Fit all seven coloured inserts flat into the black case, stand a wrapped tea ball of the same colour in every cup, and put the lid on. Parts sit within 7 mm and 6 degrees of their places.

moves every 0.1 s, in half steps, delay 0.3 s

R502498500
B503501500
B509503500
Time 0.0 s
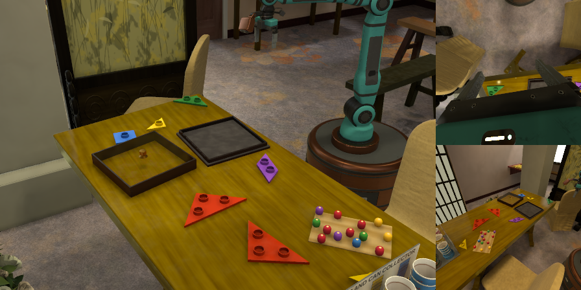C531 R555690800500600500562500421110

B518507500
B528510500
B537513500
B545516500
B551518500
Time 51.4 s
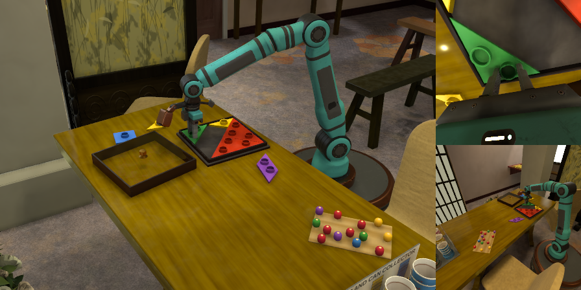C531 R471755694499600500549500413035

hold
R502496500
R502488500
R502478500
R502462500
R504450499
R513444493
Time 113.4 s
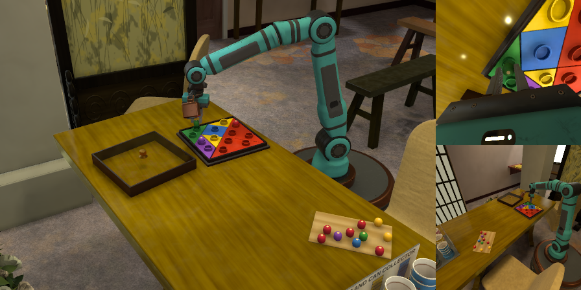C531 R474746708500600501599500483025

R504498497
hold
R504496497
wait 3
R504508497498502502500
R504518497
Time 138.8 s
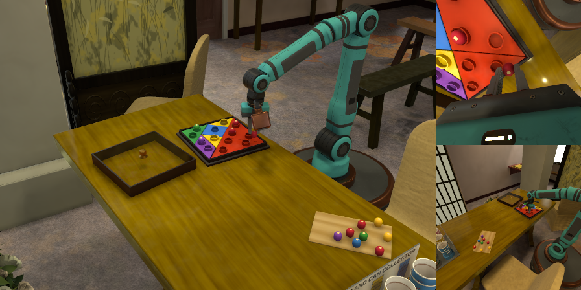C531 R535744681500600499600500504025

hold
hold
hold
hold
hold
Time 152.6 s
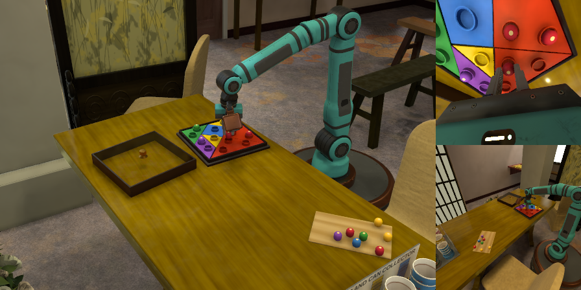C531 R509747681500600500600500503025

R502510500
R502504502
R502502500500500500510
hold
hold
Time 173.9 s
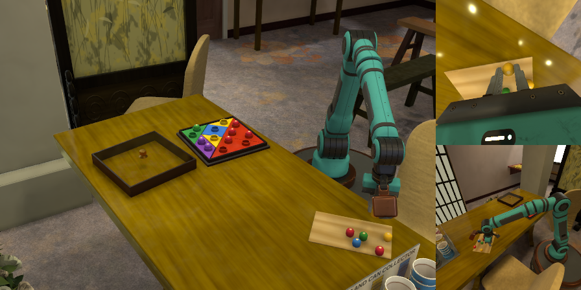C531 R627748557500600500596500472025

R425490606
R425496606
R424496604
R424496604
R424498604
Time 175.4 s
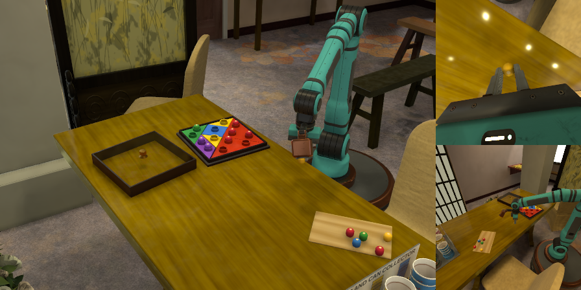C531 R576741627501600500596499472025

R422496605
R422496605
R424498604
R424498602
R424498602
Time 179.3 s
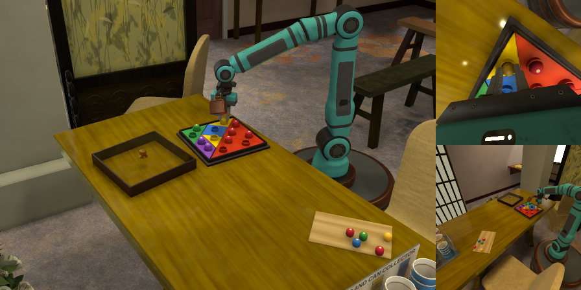C531 R505751723500600499596500473025

hold
R502494502
R502488502
R502478500
R502464498
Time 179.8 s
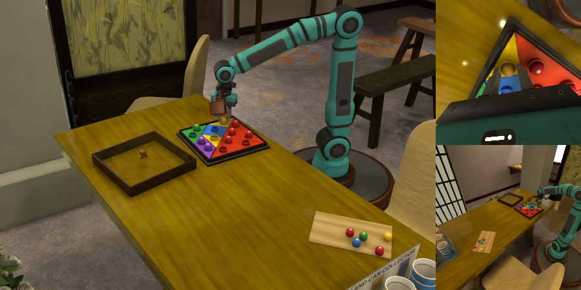C531 R505752723500600499596499473035

R505450493
R514444479500496500500
R527444458500494500500
R540456431500492502500
R550468411500490500500
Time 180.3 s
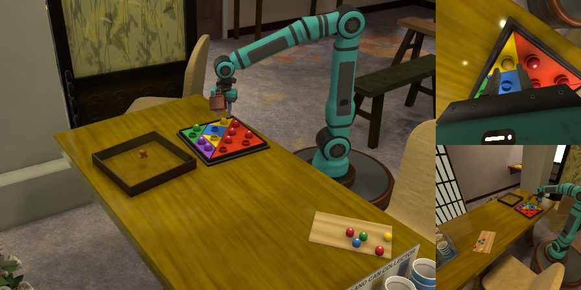C531 R505745722500600499596499473035

R558482397500490500500
R561492393500490500500
R562498390498490500500
R564498390498490500500
R564498390498490500500
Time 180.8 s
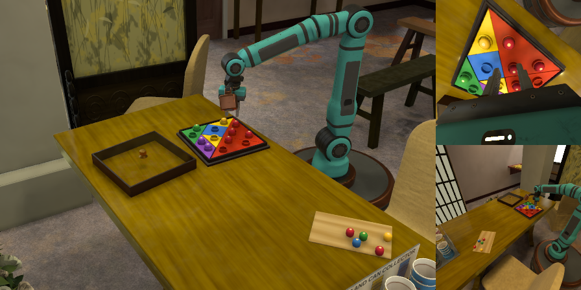C531 R515738704500600499598500480035

R562500390500490500500
R562500388498490498500
R562500388498490498500
R562498388498488498500
R562498390498488500500
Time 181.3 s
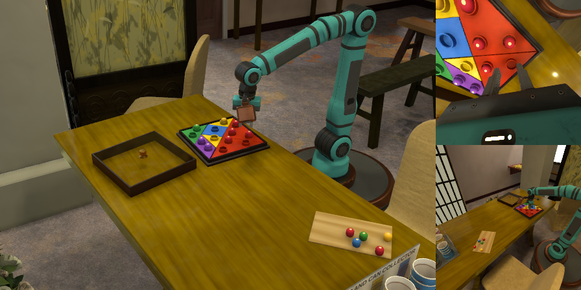C531 R528738679499600500599501488035

R562498390498490498500
R562500390498490498500
R562500390500490498500
R562500390500490500500
R562498388498490500500
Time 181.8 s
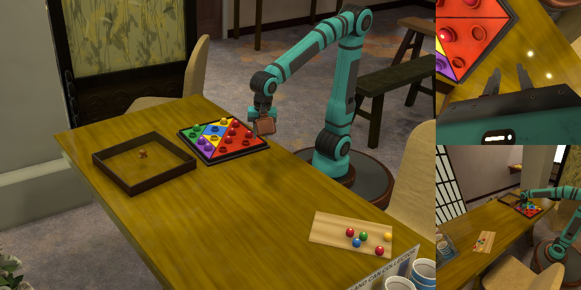C531 R542737654499600500600501496035

R562498390498490498500
R562498390498490498500
R562500390500490498500
R562500388500490498500
R562500390500490498500
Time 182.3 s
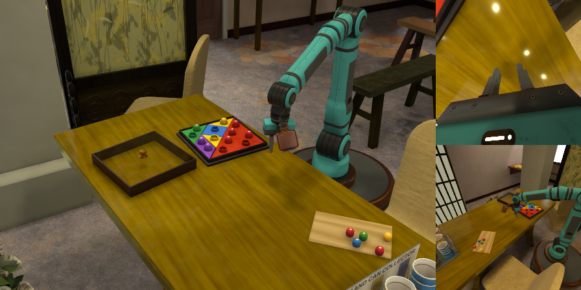C531 R556737629499600500600501504035

R560500391498490498500
R560498391498490500500
R560500391498490500500
R562498390500490500500
R560498391500490498500
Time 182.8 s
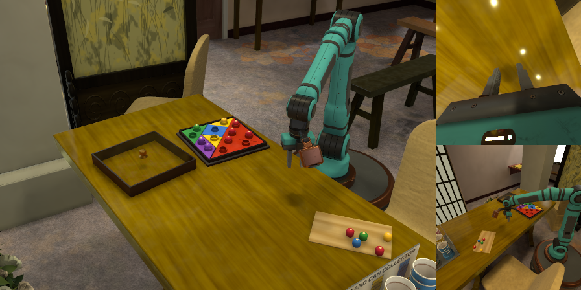C531 R570738604500600500599500512035

R560498391498490498500
R559498393498490498500
R561498393498490500500
R561504393500490500500
R561514393500490500500
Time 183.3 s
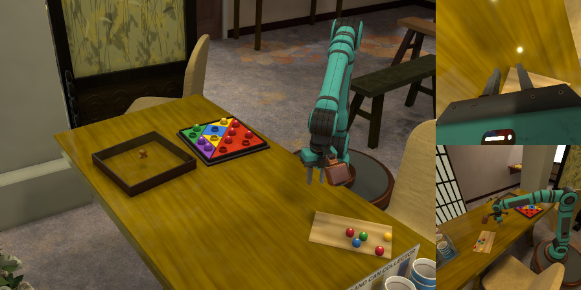C531 R583738578499600500598501520035

R559528393500488498500
R559538395498488498500
R553546406498490498500
R546546422498492500500
R531538447500494500500
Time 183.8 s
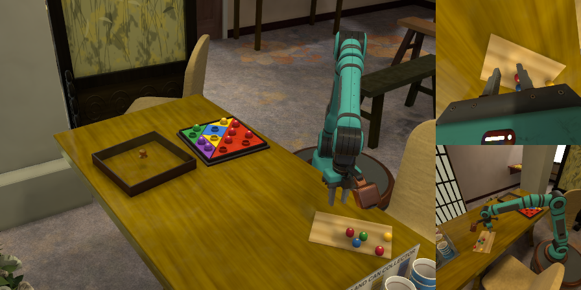C531 R597741553499600500596500529035

R517526472500494500500
R506512491
hold
hold
hold
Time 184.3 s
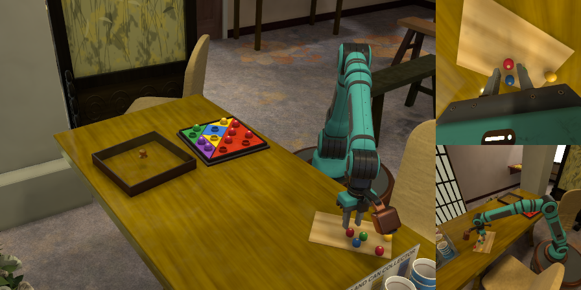C531 R605751539499600501594500534035

R500496502
hold
hold
R499496504
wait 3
R499504504
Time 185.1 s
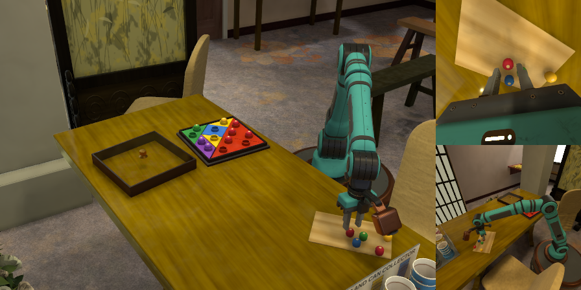C531 R605751538499600500594500535035

R499514506500502498500
R499520506
R501520504
R500514502
R500508502
R500502502
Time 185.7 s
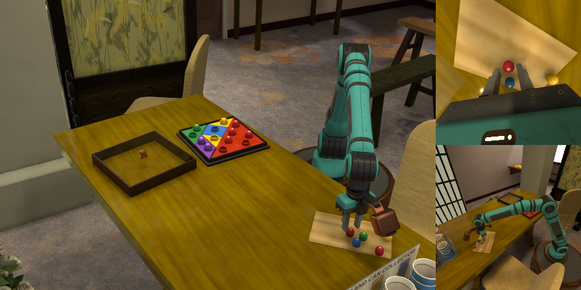C531 R605753539500600500594500534035

hold
R500498502498500500497
hold
R500496502500500500497
hold
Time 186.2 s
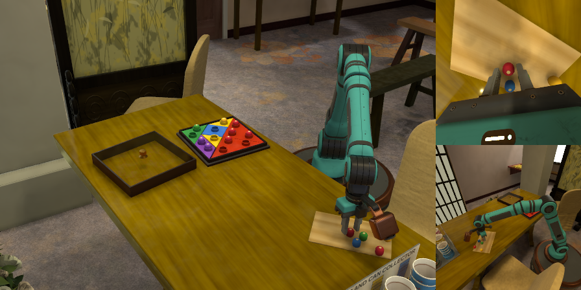C531 R605756539500600500594500534035

R500496502500500500497
hold
R501496504500500500497
hold
R500496502
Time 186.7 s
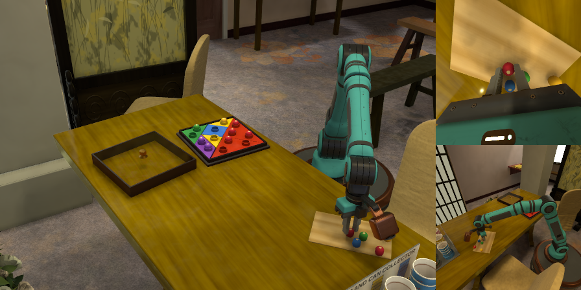C531 R605756539500600500594500534026

R500488502
R499476504
R490460512
R481448526
R461446550
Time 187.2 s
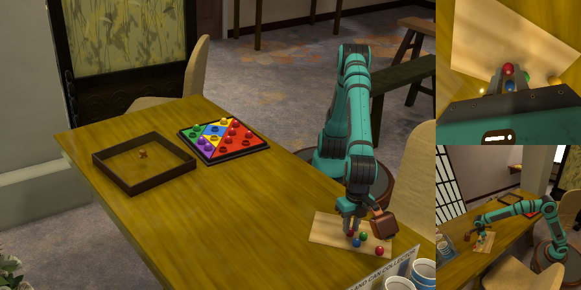C531 R605755539500600500594500534025

R441448575
R424462594
R418476601
R416490604
R417496606
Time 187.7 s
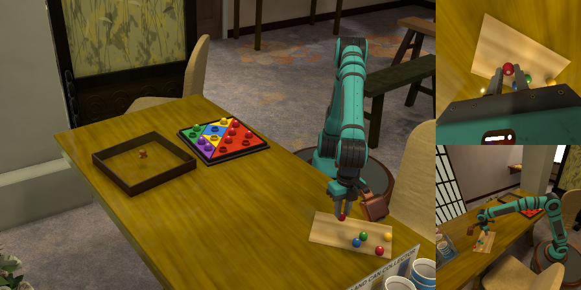C531 R597745549500600500594500534025

R417498606
R415496606
R415496606
R415496606
R417498606
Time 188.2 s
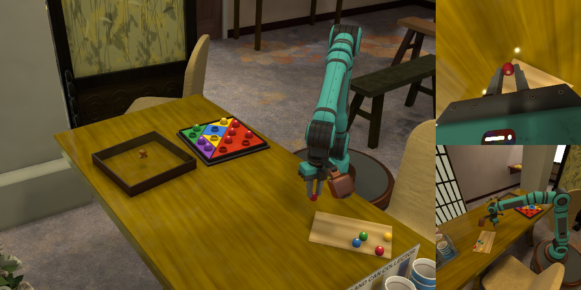C531 R577743572501600500594499534025

R417498606
R415496606
R415496606
R414496604
R414498604
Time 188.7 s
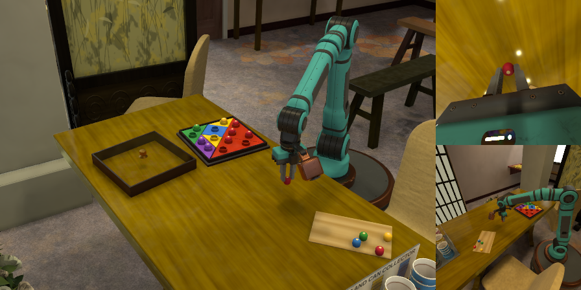C531 R558743596501600500594499534025

R414498604
R415498606
R415498606
R415496606
R415496606
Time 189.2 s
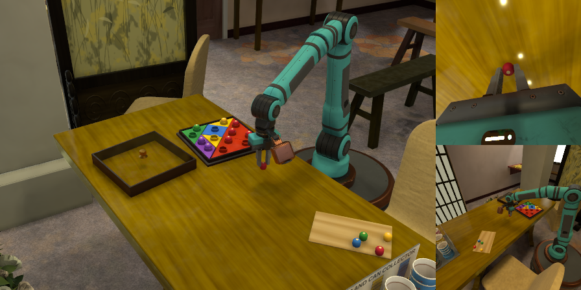C531 R539743620501600500594499534025

R414498604
R414500604
R416502602
R423506594
R432510582
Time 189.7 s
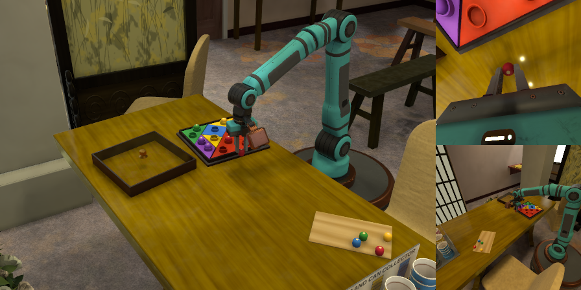C531 R519743644501600499594499534025

R454512558
R474510534
R490504514
hold
hold
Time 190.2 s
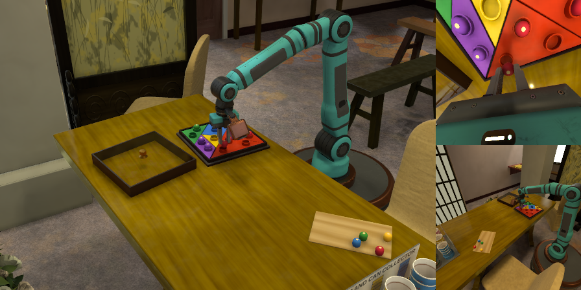C531 R504745662501600500594499534025

R500498500
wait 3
R504498499
R504500499
hold
hold
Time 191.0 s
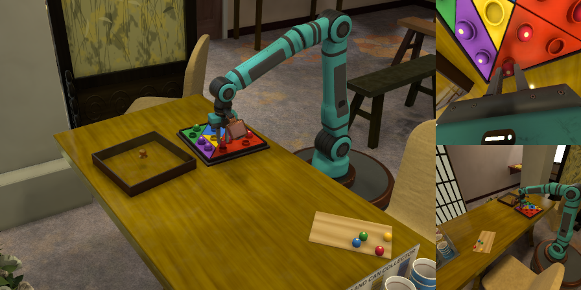C531 R503746664500600500594500534025

hold
R502508498498500500500
R501516496
R501524496
R502522498
R502516500
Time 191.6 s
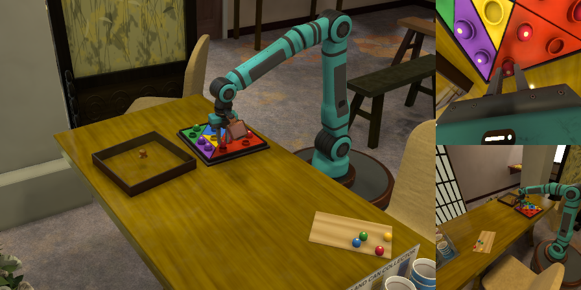C531 R503747663500600500594500534025

R502510502
R502506502
R502504502500500500510
hold
hold
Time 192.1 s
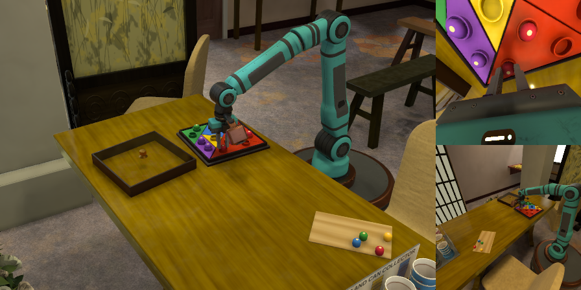C531 R503751663500600499594500534025

hold
hold
R502488500
R502478500
R504464499
R506452497
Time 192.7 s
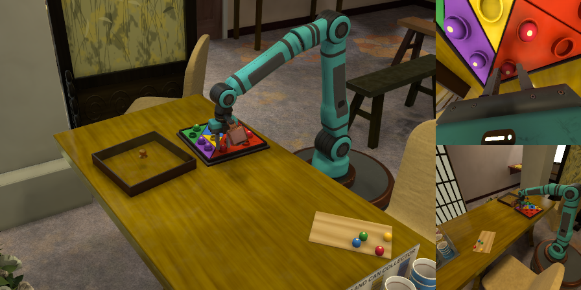C531 R503752663500600499594500534035

R515446485
R528446468500502500500
R549456446500504500500
R565466426500506500500
R575480414500506500500
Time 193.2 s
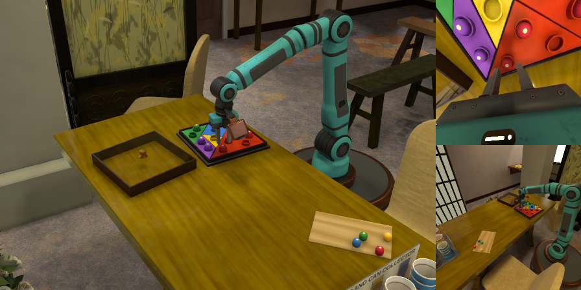C531 R504744662500600499594500534035

R581490411500506500500
R582496409500506500500
R582498409498506500500
R582498409498506500500
R580498409498506498500
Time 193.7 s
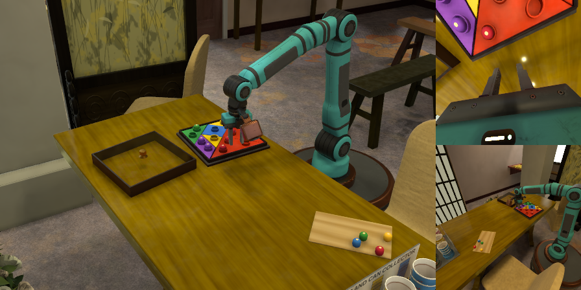C531 R518738646500600500595500530035

R582498409500506498500
R582498407500506498500
R582500409498506500500
R580500409498506500500
R580498409498508498500
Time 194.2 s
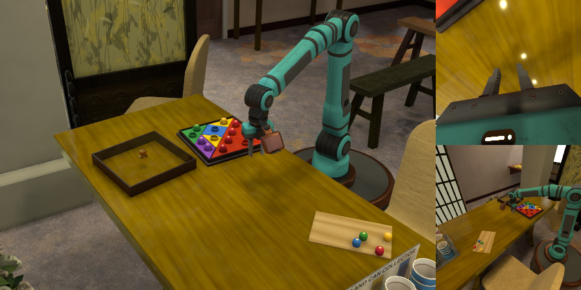C531 R536738625500600500597500525035

R580496409
R580498409498506498500
R580498409498506500500
R580498409500506500500
R580498409500506500500
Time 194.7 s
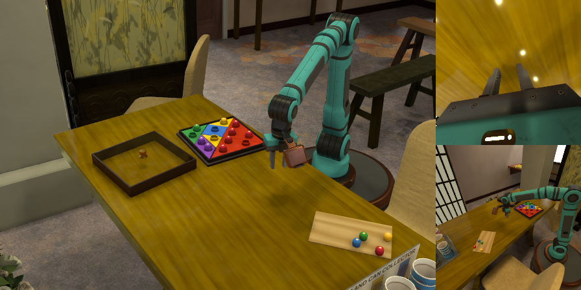C531 R555738603500600500598500520035

R580498409500506498500
R581498411498506498500
R581498411498506498500
R581498411498506500500
R581496411498506500500
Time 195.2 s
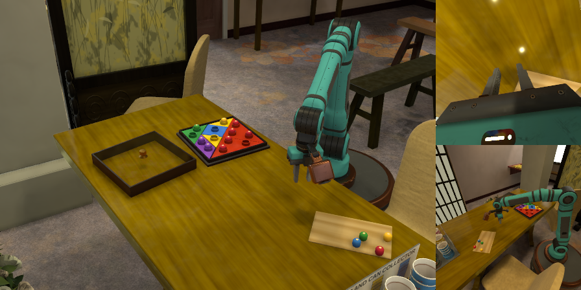C531 R573738582499600500599500516035

R581500411500506500500
R581504411500506498500
R578516409500506498500
R579528411498506498500
R577538414498506500500
